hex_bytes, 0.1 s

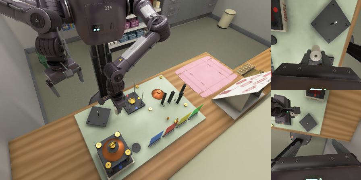R -266 496 403, 0 100 0, -66 0 -75, 110. L -65 713 426, -1 100 -1, -54 0 84, 36. Base. Camera 818, 4 78 62, 100 -6 0

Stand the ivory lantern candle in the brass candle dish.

80080080080080080000077A8286DF800800800B4E800800800
